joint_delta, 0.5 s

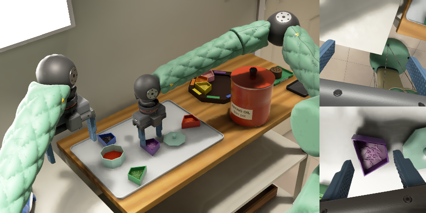R joints 111 26 -109 104 -74 76 -106, 729 6 58, 1 0 -100, -3 -100 0, 61. L joints 118 66 -84 117 -65 112 -124, 584 366 319, 0 0 -100, 0 -100 0, 110. Torso joints 497. Camera -181 707 982, 64 -52 -57, -66 -75 -5

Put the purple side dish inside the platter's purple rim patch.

R484496493498489493503500
